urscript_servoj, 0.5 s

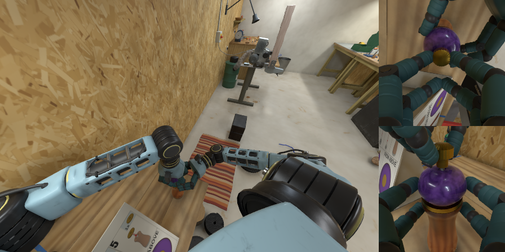R joints -12 59 -23 104 142 -59 -21, 337 -146 129, 7 99 -14, 100 -7 0, 49, tips 19 -32 131, 19 33 131, -19 30 131, -19 -30 131. L joints 78 -6 -87 92 78 -95 143, 324 -127 189, 0 0 -100, -70 -72 0, 16, tips 18 15 130, 19 -16 131, -19 -6 127, -19 6 128. Torso joints 818. Base. Camera 120 -51 663, 59 -43 -68, -59 -81 0
servoj([-0.2027, 1.0260, -0.4080, 1.8201, 2.4795, -1.0323, -0.3699]) # right
rq_move(144) # right
set_thumb([0.019, -0.032, 0.131]) # right
set_index([0.019, 0.033, 0.131]) # right
set_middle([-0.019, 0.030, 0.131]) # right
set_ring([-0.019, -0.030, 0.131]) # right
servoj([1.3598, -0.1050, -1.5179, 1.6106, 1.3603, -1.6511, 2.5014]) # left
rq_move(219) # left
set_thumb([0.018, 0.015, 0.130]) # left
set_index([0.019, -0.016, 0.131]) # left
set_middle([-0.019, -0.006, 0.127]) # left
set_ring([-0.019, 0.006, 0.128]) # left
set_torso([0.818])
set_base([0.000, 0.000, 0.0000])

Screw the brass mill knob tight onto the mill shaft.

servoj([-0.2001, 1.0232, -0.4100, 1.8158, 2.4780, -1.0346, -0.3712]) # right
rq_move(177) # right
set_thumb([0.019, -0.024, 0.129]) # right
set_index([0.019, 0.021, 0.129]) # right
set_middle([-0.019, 0.023, 0.130]) # right
set_ring([-0.019, -0.019, 0.128]) # right
servoj([1.4263, -0.0878, -1.5636, 1.5534, 1.4259, -1.5836, 1.1612]) # left
rq_move(251) # left
set_thumb([0.018, 0.012, 0.130]) # left
set_index([0.019, -0.011, 0.129]) # left
set_middle([-0.019, -0.011, 0.129]) # left
set_ring([-0.019, 0.011, 0.129]) # left
set_torso([0.819])
set_base([0.000, 0.000, -0.0002])
